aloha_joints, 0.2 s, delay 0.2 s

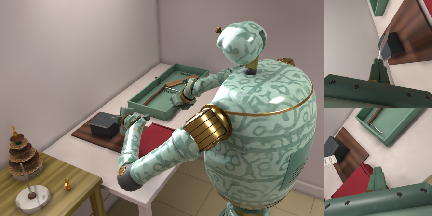R joints 67 36 -81 115 61 -100 -49, 510 -123 153, 60 1 -80, -30 -92 -24, 0. L joints 45 32 -55 98 17 -51 134, 630 125 183, 88 -27 -38, -24 43 -87, 0. Torso joints 368. Base. Camera -433 893 1048, 60 -59 -54, -72 -69 -4
[0.786, 0.562, -0.953, 1.715, 0.295, -0.889, 2.341, 0.00, 1.163, 0.622, -1.411, 2.003, 1.060, -1.749, -0.851, 0.00, 0.368, 0.000, 0.000, 0.000]

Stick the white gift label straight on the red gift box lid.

[0.544, 0.607, -0.927, 2.008, 0.079, -0.960, 2.446, 0.00, 1.187, 0.658, -1.471, 2.001, 0.945, -1.575, -1.184, 0.00, 0.368, 0.000, 0.000, 0.000]
